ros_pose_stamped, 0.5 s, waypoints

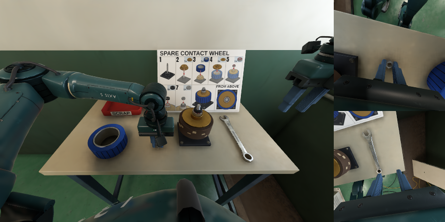R 407 -304 189, 0 0 -100, 14 -99 0, 40. L 350 80 14, -1 1 -100, -14 99 1, 18. Base. Head 8 40. Camera 113 12 381, 76 11 -64, 14 -99 0
right_pose: {position: {x: 0.4075, y: -0.3044, z: 0.1889}, orientation: {x: 0.998, y: 0.070, z: 0.001, w: 0.002}}
right_gripper: {position: 0.0401}
left_pose: {position: {x: 0.3498, y: 0.0803, z: 0.0136}, orientation: {x: 0.069, y: -0.998, z: -0.003, w: 0.005}}
left_gripper: {position: 0.0184}
base: {forward: 0.0000, left: 0.0000, turn_left: 0.000}
head: {pan: 0.142, tilt: 0.698}

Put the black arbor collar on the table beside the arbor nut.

right_pose: {position: {x: 0.4074, y: -0.3040, z: 0.1877}, orientation: {x: 0.998, y: 0.070, z: 0.003, w: -0.001}}
left_pose: {position: {x: 0.3505, y: 0.0804, z: 0.0129}, orientation: {x: 0.069, y: -0.998, z: -0.003, w: 0.005}}
left_gripper: {position: 0.0294}
base: {forward: 0.0001, left: -0.0001, turn_left: 0.000}
